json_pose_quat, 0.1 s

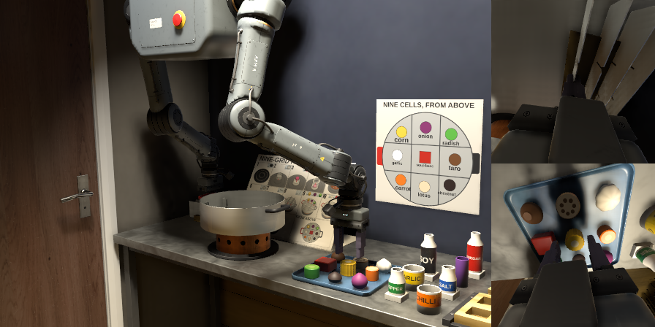R 202 -389 68, 0 0 -100, 4 -100 0, 54. L 376 321 60, 0 0 -100, 100 2 0, 2. Base. Camera -1079 -1147 540, 74 66 -15, 66 -75 -3
{"right": {"position": [0.202, -0.389, 0.068], "rotation": [0.001, -1.000, -0.022, 0.001], "gripper": 0.054}, "left": {"position": [0.376, 0.321, 0.060], "rotation": [0.001, 0.700, 0.714, -0.001], "gripper": 0.002}, "base": [0.000, 0.000, 0.000]}

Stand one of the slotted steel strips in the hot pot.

{"left": {"position": [0.376, 0.321, 0.072], "gripper": 0.000}}
